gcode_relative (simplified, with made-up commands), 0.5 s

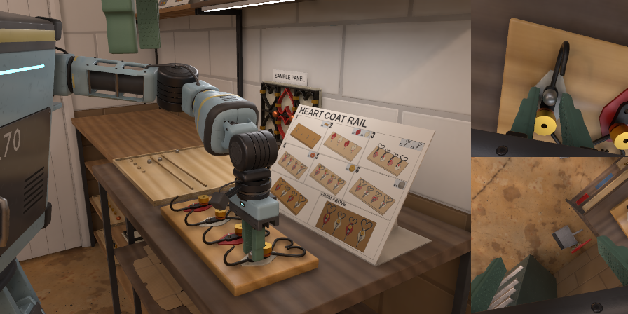R 380 -336 458, 0 0 -100, 0 100 0, 110. L 507 5 46, 0 1 -100, -45 89 1, 25. Base. Camera 453 -714 457, 3 96 -29, 100 -4 -2

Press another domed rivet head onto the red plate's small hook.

T2 G91 G1 X-11.4 Y24.4 Z30.6 A0.0 B0.0 C0.0 S31.0
